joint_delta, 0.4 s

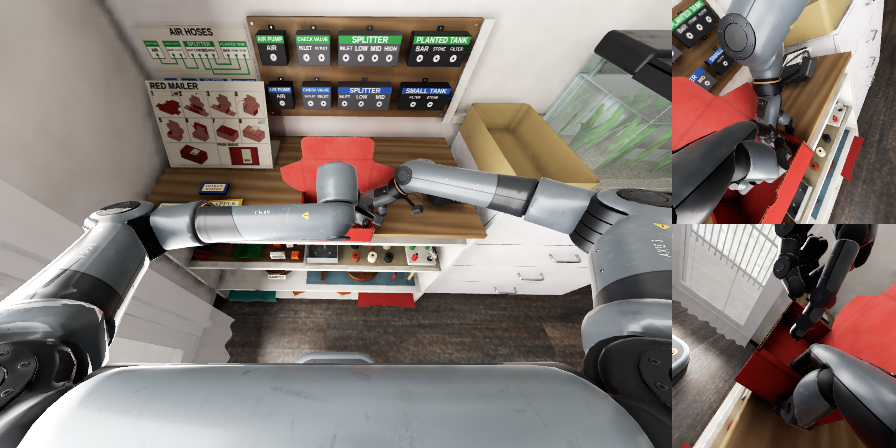R joints 59 56 -76 94 106 -43 -50, 556 -113 829, 0 0 -100, 10 100 0, 5, tips 16 37 122, 25 58 124, 6 60 123, -14 62 120. L joints 56 38 -71 120 39 -78 62, 463 -53 927, -14 8 -99, -86 49 16, 0, tips 36 -77 94, 29 -110 121, 6 -40 65, -13 -38 59. Torso joints 679. Base. Head 0 55. Camera 122 0 1423, 57 0 -82, 0 -100 0

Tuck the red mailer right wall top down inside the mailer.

R498498499497500500498495t501508498i500496499m500497499r500500500 L504458490487474458566500t500499501i500500500m500500500r500500500 B500500500
